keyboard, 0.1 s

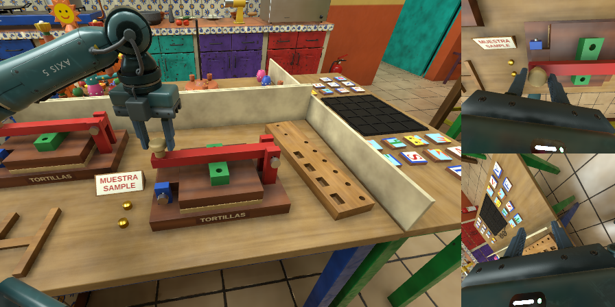R 424 196 205, 26 85 45, -22 51 -83, 52. L -152 262 374, 1 100 1, 100 -1 -10, 43. Base. Head 20 38. Camera 426, 0 61 79, 100 0 0

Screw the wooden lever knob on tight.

L> q12
